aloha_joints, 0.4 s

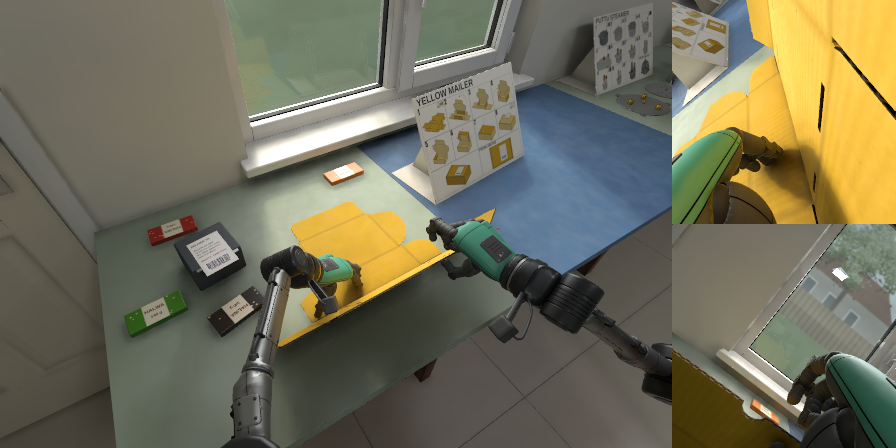R joints 40 12 -47 126 -17 -70 39, 535 47 192, 65 18 -74, 71 21 67, 22, tips 17 21 106, 17 73 108, 6 44 74, -10 40 67, -22 39 60. L joints 83 48 -77 72 109 -59 -57, 615 209 15, 2 -2 -100, -35 94 -3, 96, tips 15 12 123, 21 -106 124, 4 -107 125, -13 -107 122, -28 -104 102. Torso joints 168. Base. Camera 200 355 679, 67 -23 -70, -34 -94 -2
[1.441, 0.837, -1.341, 1.260, 1.906, -1.026, -0.997, 1.00, 0.015, 0.012, 0.123, 0.021, -0.106, 0.124, 0.004, -0.107, 0.125, -0.013, -0.107, 0.122, -0.028, -0.104, 0.102, 0.706, 0.217, -0.821, 2.202, -0.300, -1.229, 0.679, 0.23, 0.017, 0.021, 0.106, 0.017, 0.073, 0.108, 0.006, 0.044, 0.074, -0.010, 0.040, 0.067, -0.022, 0.039, 0.060, 0.168, 0.000, 0.000, 0.000]

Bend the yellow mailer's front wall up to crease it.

[1.499, 0.900, -1.320, 1.327, 1.891, -1.101, -0.915, 1.00, 0.016, 0.010, 0.124, 0.021, -0.106, 0.124, 0.002, -0.105, 0.126, -0.013, -0.107, 0.122, -0.028, -0.104, 0.102, 0.422, 0.341, -0.916, 2.346, -0.551, -1.132, 0.782, 0.22, 0.016, 0.021, 0.106, 0.017, 0.073, 0.108, 0.006, 0.044, 0.074, -0.009, 0.040, 0.066, -0.021, 0.039, 0.060, 0.167, 0.000, 0.000, 0.000]
